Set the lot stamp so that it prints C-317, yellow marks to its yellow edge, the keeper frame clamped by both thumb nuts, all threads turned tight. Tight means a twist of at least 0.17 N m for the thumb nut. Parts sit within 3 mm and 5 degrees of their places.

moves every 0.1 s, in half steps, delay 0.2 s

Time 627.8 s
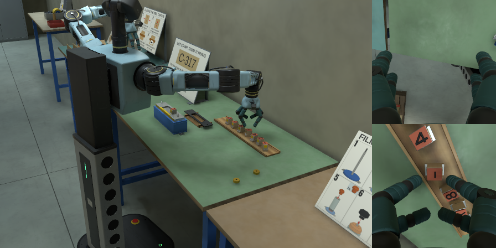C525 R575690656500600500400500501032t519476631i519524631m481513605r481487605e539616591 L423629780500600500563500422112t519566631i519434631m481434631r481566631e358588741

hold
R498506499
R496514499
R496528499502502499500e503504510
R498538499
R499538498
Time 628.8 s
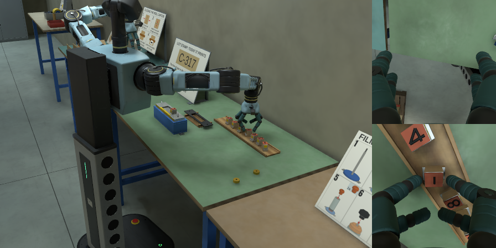C525 R575697656500600501400500502032t519476631i519524631m481513605r481487605e539618592 L423629780500600500563500422112t519566631i519434631m481434631r481566631e358588741

hold
R498500499
hold
Rt500506500i500494500
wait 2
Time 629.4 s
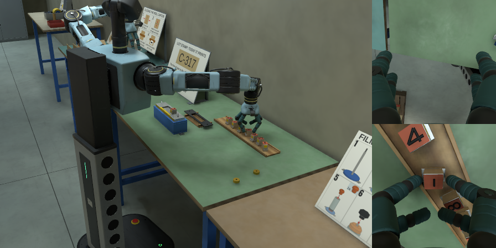C525 R574698656500600501400500502032t519476631i519524631m481513605r481487605e539618592 L423629780500600500563500422112t519566631i519434631m481434631r481566631e358588741

hold
Rt499503500i500495500
Rt499504499i500493500
Rt499505499i500492500
Rt499505498i500491499
Rt500506498i500490498
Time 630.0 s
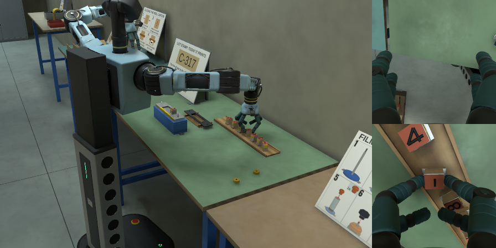C525 R574698656500600501400500502023t518481632i519520632m481513605r481487605e539618592 L423629780500600500563500422112t519566631i519434631m481434631r481566631e358588741

Rt501506497i500489496
hold
hold
R499484498
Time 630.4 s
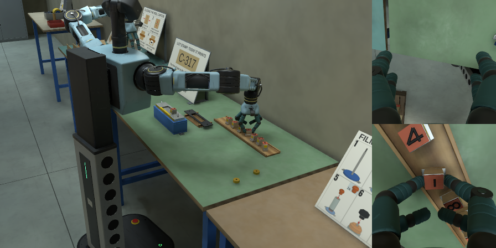C525 R574698656500600501400500502022t518481631i519519632m481513605r481487605e539618592 L423629780500600500563500422112t519566631i519434631m481434631r481566631e358588741

R498464499
R488432501500498500500
R471406508500496500500
R439384521500490500500
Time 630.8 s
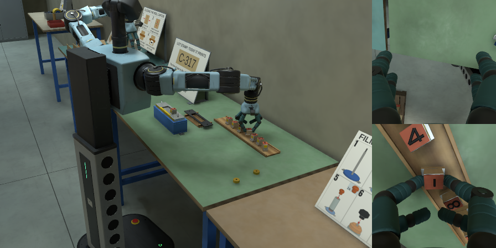C525 R574696656500600501400500502021t519481631i519518632m481513605r481487605e539618592 L423629780500600500563500422112t519566631i519434631m481434631r481566631e358588741

R403378533498486501500e493454491
R365388546498480501500e494452500
R339410555498476501500e496454516
R321440560498474501500e499462534
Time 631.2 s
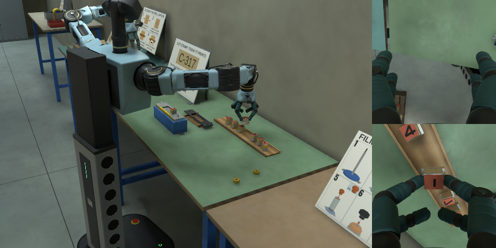C525 R567681659500600501400500498021t519481631i519518632m481513605r481487605e538613588 L423629780500600500563500422112t519566631i519434631m481434631r481566631e358588741

R314468562498472501500e502470551
R312486562499472502500e503474572
R310494563499472502500e502476589
R310498563501472502500e496474605
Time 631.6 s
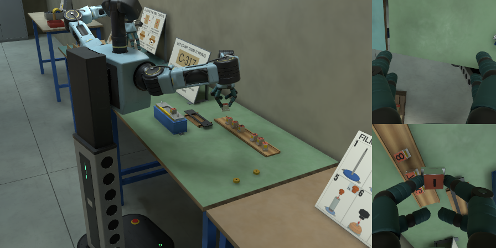C525 R542669668501600500401501486021t519481630i519518632m481513605r481487605e537606592 L423629780500600500563500422112t519566631i519434631m481434631r481566631e358588741

R307500562501472502500e488476622
R310500563501472502500e477478635
R315500559501472504500e464480641
R334504552501476504500
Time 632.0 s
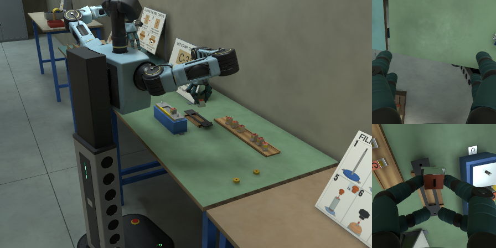C525 R514669678502600500404502471021t519481630i519518632m481513605r481487605e537602607 L423629780500600500563500422112t519566631i519434631m481434631r481566631e358588741

R358512543501480504500
R398530528501486504500
R434548516501490504500
R465554508
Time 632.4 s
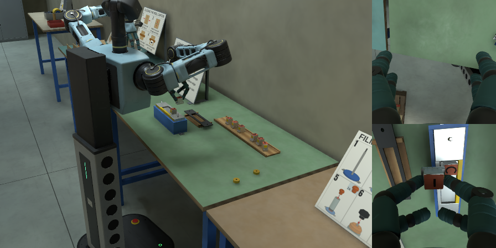C525 R488669687501600500409501459021t519481630i519518632m481513605r481487605e532599627 L423629780500600500563500422112t519566631i519434631m481434631r481566631e358588741

R484548502
R494532500
R497516497
hold
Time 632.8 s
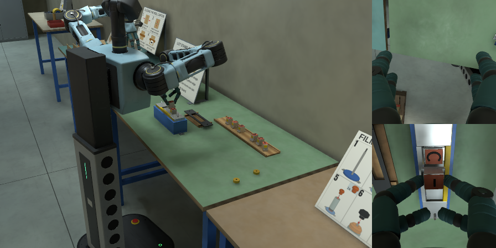C525 R480677690500600500410500455021t519481630i519518632m481513605r481487605e529603635 L423629780500600500563500422112t519566631i519434631m481434631r481566631e358588741

hold
hold
hold
hold
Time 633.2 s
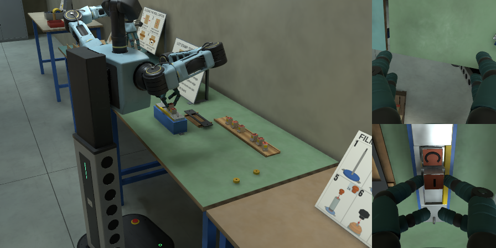C525 R479679690500600500411500455021t519481630i519518632m481513605r481487605e529604635 L423629780500600500563500422112t519566631i519434631m481434631r481566631e358588741

hold
hold
R501498496
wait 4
R499506498
R499512498499498498500
R499516496
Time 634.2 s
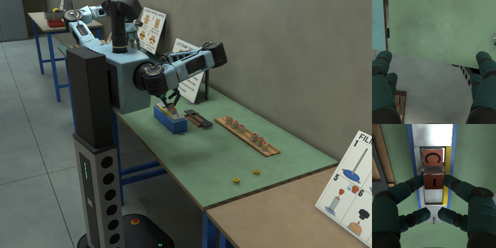C525 R479679690500600500411500455021t519481630i519518632m481513605r481487605e529604635 L423629780500600500563500422112t519566631i519434631m481434631r481566631e358588741

R499518496
R499516496e499502504
R499514496e497500505
R502510493
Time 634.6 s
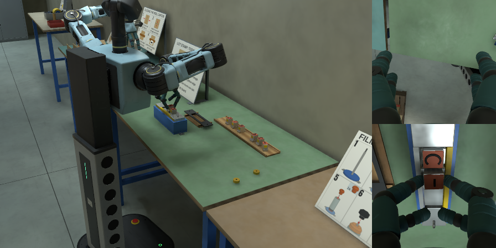C525 R479681690500600500411500455021t519481630i519518632m481513605r481487605e529605635 L423629780500600500563500422112t519566631i519434631m481434631r481566631e358588741

R503506489
hold
hold
hold
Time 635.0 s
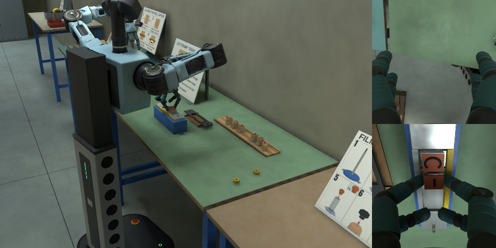C525 R480683689501600500411500454021t519481630i519518632m481513605r481487605e529605636 L423629780500600500563500422112t519566631i519434631m481434631r481566631e358588741

hold
Rt500494500i500506500
Rt500490500i500509500
Rt500488499i500509500
Rt500495500i500506500
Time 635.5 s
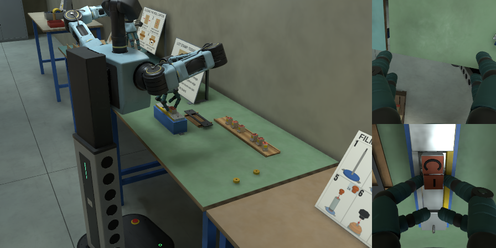C525 R480683688501600500411500454023t519480630i519519632m481513605r481487605e529605635 L423629780500600500563500422112t519566631i519434631m481434631r481566631e358588741

Rt500502500i500500499
Rt500505501i500498499
Rt500505501
Ri500498500
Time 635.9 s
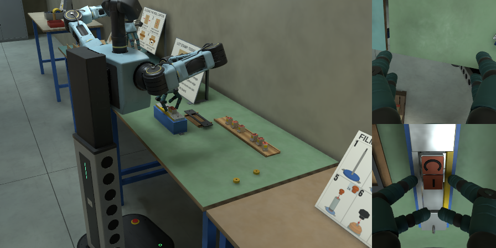C525 R480683688501600500411500454040t519471630i519527632m481513605r481487605e529605635 L423629780500600500563500422112t519566631i519434631m481434631r481566631e358588741

hold
hold
R501484498
R503468497
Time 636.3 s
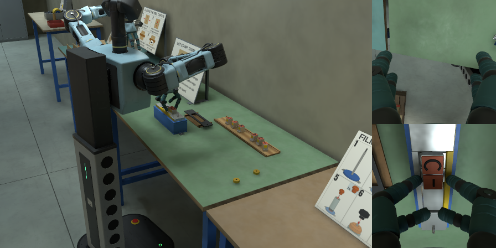C525 R480683688501600500411500454032t519476631i519524631m481513605r481487605e529605635 L423629780500600500563500422112t519566631i519434631m481434631r481566631e358588741

R510450491
R524442483
R553452467500502500500
R586470451500504500500e535492407
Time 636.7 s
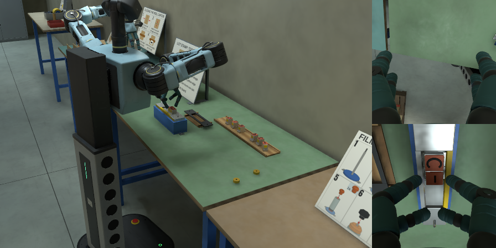C525 R481678688501600500411500454032t519476631i519524631m481513605r481487605e530603634 L423629780500600500563500422112t519566631i519434631m481434631r481566631e358588741

R620486431500506500500e540502375
R644494419500506500500e536510353
R658498411500506500500e527518341
R665500407500506500500e513522343
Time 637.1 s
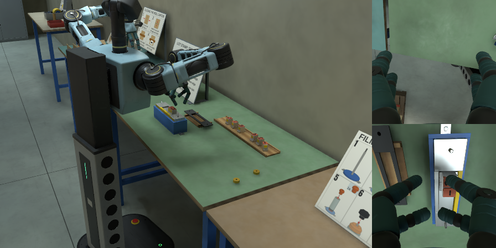C525 R494673681500600500410500456032t519476631i519524631m481513605r481487605e534601621 L423629780500600500563500422112t519566631i519434631m481434631r481566631e358588741

R666502404498506499500
R668502404498506499500
R668500402498506499500
R668502402498506499500
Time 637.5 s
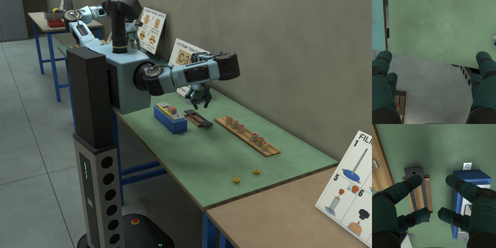C525 R519673668500600501409500459032t519476631i519524631m481513605r481487605e538604597 L423629780500600500563500422112t519566631i519434631m481434631r481566631e358588741

R670504401499506498500
R670508401499506498500e481524439
R670526403499506498500e483516455
R666546404497506497500
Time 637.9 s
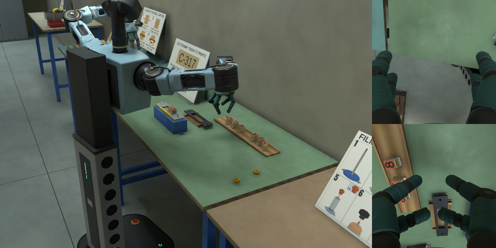C525 R545673654499600501408499462032t519476631i519524631m481513605r481487605e535610579 L423629780500600500563500422112t519566631i519434631m481434631r481566631e358588741

R655570409497506497500
R639582418497506497500
R609576435
R578560451499504496500
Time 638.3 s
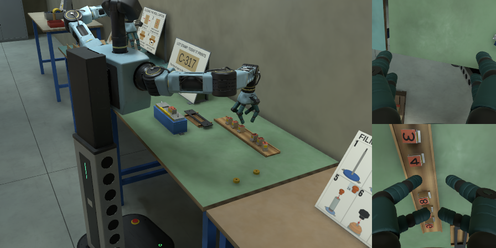C525 R570680640498600501406499465032t519476631i519524631m481513605r481487605e533613574 L423629780500600500563500422112t519566631i519434631m481434631r481566631e358588741

R546536471
hold
hold
hold
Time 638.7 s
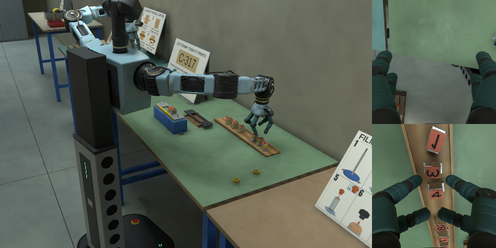C525 R582689633499600500406499466032t519476631i519524631m481513605r481487605e534616576 L423629780500600500563500422112t519566631i519434631m481434631r481566631e358588741

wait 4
R496498501
hold
hold
hold
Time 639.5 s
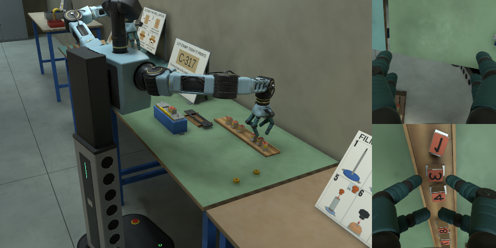C525 R583690632500600500406500467032t519476631i519524631m481513605r481487605e534617576 L423629780500600500563500422112t519566631i519434631m481434631r481566631e358588741

hold
R496506499
R494516502
R494530502
R496540501
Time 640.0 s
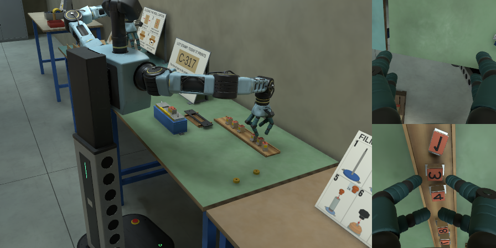C525 R583690633500600500406500467032t519476631i519524631m481513605r481487605e534617576 L423629780500600500563500422112t519566631i519434631m481434631r481566631e358588741

R498540499
R498532499
R497520497
hold
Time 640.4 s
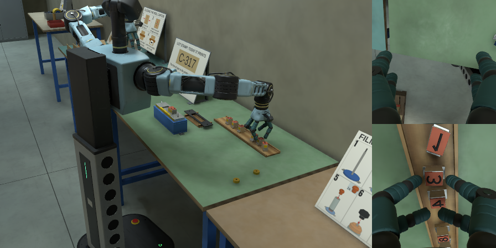C525 R582696633500600500406500467032t519476631i519524631m481513605r481487605e535618577 L423629780500600500563500422112t519566631i519434631m481434631r481566631e358588741

hold
hold
hold
Rt500506500i500494500
hold
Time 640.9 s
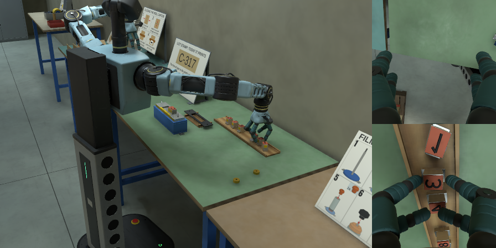C525 R582698633500600500406500467032t519476631i519524631m481513605r481487605e535619577 L423629780500600500563500422112t519566631i519434631m481434631r481566631e358588741

Ri500495500
Ri500497500
Rt500503499i500495499
Rt499504499i500494498
Rt499505498i500492498
Rt499506498i500491497
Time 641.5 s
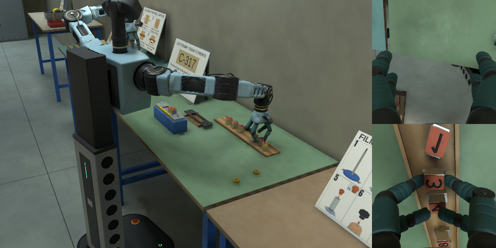C525 R582698633500600500406500467023t519481631i519520632m481513605r481487605e535619577 L423629780500600500563500422112t519566631i519434631m481434631r481566631e358588741

Ri500490497
Rt501507498i500489496
hold
hold
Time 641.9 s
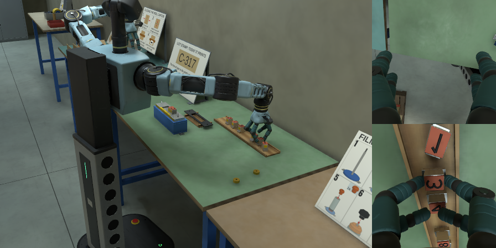C525 R582698633500600500406500467022t518481631i519519631m481513605r481487605e535619577 L423629780500600500563500422112t519566631i519434631m481434631r481566631e358588741

R500484500
R498464501
R494434502e496476493
R485408506
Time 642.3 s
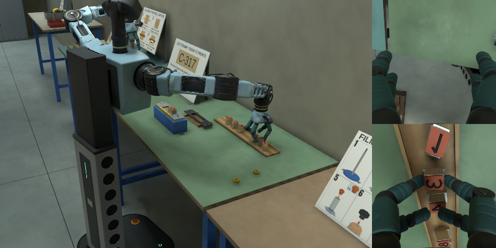C525 R582697633500600500406500467021t519482631i519519631m481513605r481487605e535619577 L423629780500600500563500422112t519566631i519434631m481434631r481566631e358588741

R460388521500498500500
R433380537
R400390557498496501500
R371408573498494501500
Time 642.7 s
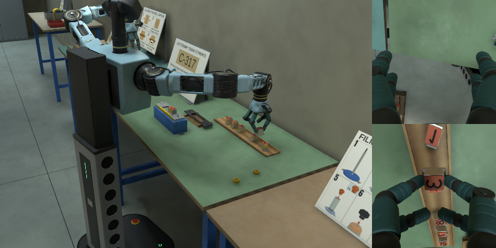C525 R579683635500600501406500466021t519482631i519519631m481513606r481487605e534615575 L423629780500600500563500422112t519566631i519434631m481434631r481566631e358588741

R349438585498494501500e506474521
R338464590501494502500e510470537
R333484594501494502500
R331494594501494502500
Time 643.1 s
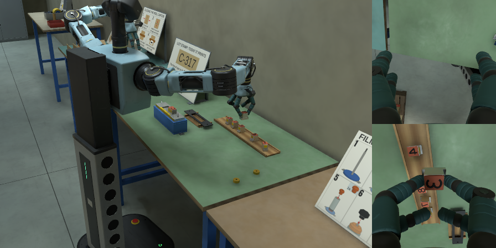C525 R561670646501600500407501464021t519482631i519519631m481513605r481487605e533611574 L423629780500600500563500422112t519566631i519434631m481434631r481566631e358588741

R331498594501494502500
R329500595501494504500e519466605
R329502593501494504500
R329502593501494504500
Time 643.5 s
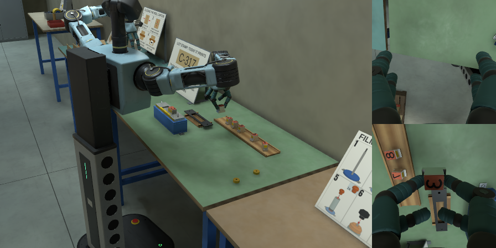C525 R535669661502600500408502461021t519482631i519519631m481513605r481487605e535607583 L423629780500600500563500422112t519566631i519434631m481434631r481566631e358588741

R329502593501494504500
R329500593501494504500e481472657
R331500593501494502500e466476663
R336502589501494502500e453480658
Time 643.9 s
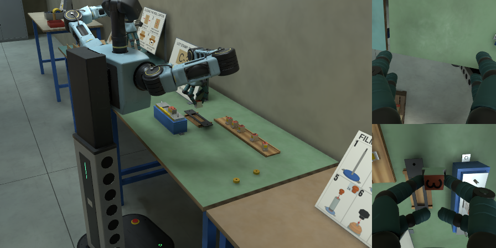C525 R510669676501600500409501459021t519482631i519519631m481513605r481487605e537602603 L423629780500600500563500422112t519566631i519434631m481434631r481566631e358588741

R353506578501494502500e446492642
R377514565e447500616
R411532545503496503500
R443548526
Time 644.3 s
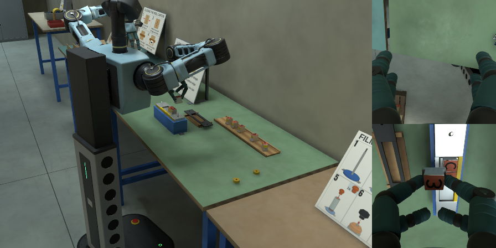C525 R486669690502600499410501456021t519482631i519519631m481513605r481487605e531598627 L423629780500600500563500422112t519566631i519434631m481434631r481566631e358588741

R470554512
R487548504
R494530500
hold
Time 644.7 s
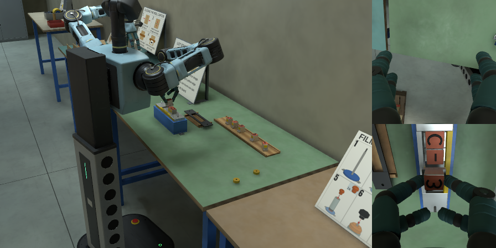C525 R478676695501600499411500455021t519482631i519519631m481513606r481487605e526600639 L423629780500600500563500422112t519566631i519434631m481434631r481566631e358588741

hold
hold
hold
hold
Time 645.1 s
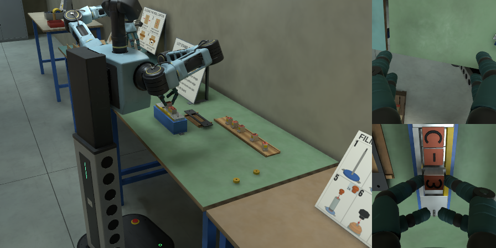C525 R477679695500600500411500455021t519482631i519519631m481513605r481487605e526602640 L423629780500600500563500422112t519566631i519434631m481434631r481566631e358588741

hold
hold
R501500496
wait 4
R501504498
R501508496
R501512496
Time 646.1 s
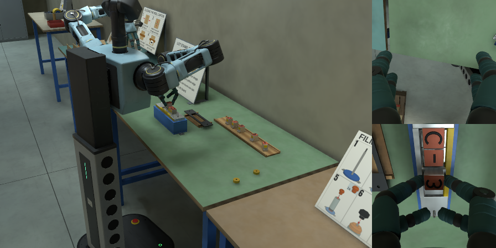C525 R477679695500600500411500455021t519482631i519519631m481513605r481487605e526602640 L423629780500600500563500422112t519566631i519434631m481434631r481566631e358588741

R500514494
R501516496
R501514496
R502510493
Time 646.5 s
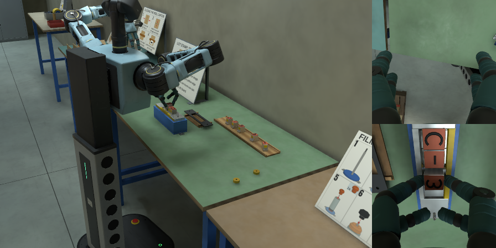C525 R477681694500600500411500455021t519482631i519519631m481513605r481487605e526603640 L423629780500600500563500422112t519566631i519434631m481434631r481566631e358588741

R504504491
R504502491
R502500491
hold
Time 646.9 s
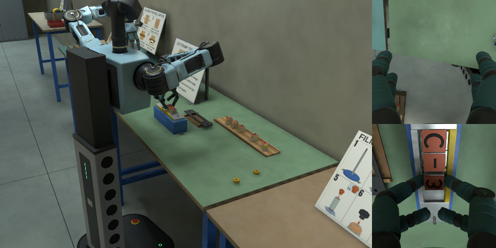C525 R478682694500600500411500455021t519482631i519519631m481513605r481487605e526604640 L423629780500600500563500422112t519566631i519434631m481434631r481566631e358588741

hold
hold
Rt500493500i500506500
Rt500487499i500509500
Rt500485499
